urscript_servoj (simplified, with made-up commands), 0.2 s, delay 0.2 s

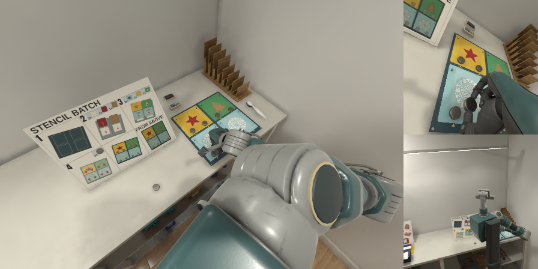R joints -51 37 19 137 9 -63 53, 274 -348 56, 0 0 -100, 86 -50 0, 12, tips 17 27 107, 18 65 108, 6 44 65, -10 42 57, -22 41 53. Torso joints 765. Base. Head -49 57. Camera 95 -58 674, 36 -41 -84, -76 -66 0
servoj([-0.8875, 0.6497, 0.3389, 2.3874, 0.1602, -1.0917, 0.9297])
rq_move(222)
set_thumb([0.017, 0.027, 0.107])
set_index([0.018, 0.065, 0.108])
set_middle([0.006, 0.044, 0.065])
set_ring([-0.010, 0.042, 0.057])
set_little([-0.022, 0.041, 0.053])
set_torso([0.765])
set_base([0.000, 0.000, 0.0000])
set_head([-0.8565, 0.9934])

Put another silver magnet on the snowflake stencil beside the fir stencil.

servoj([-0.9044, 0.5605, 0.6135, 2.2278, 0.2877, -1.1099, 0.9423])
rq_move(255)
set_thumb([0.017, 0.029, 0.106])
set_index([0.019, 0.061, 0.106])
set_middle([0.006, 0.045, 0.065])
set_little([-0.021, 0.041, 0.053])
set_torso([0.764])
